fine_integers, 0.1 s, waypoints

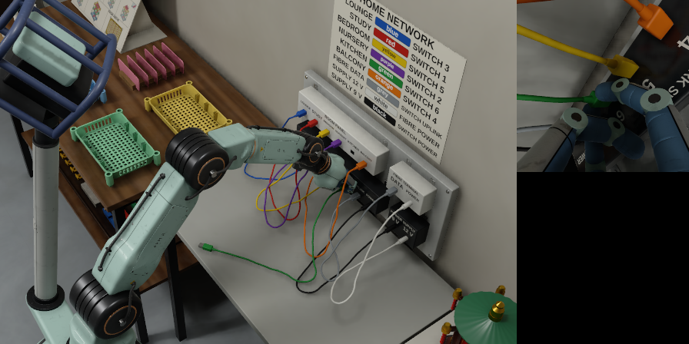R 677 51 112, 58 -3 -82, 82 2 58, 21, tips 0 28 102, 12 -6 141, -13 -6 141. Base. Camera -269 -919 1465, 40 59 -70, 83 -56 1
67724,5074,11209,18462,18697,5615,2133,0,2849,10197,1163,-618,14069,-1293,-617,14069,0,0,0

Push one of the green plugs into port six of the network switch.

67444,5022,11209,18477,18704,5665,1946,0,2849,10194,-1210,-176,12966,1232,-139,12884,18,-29,1
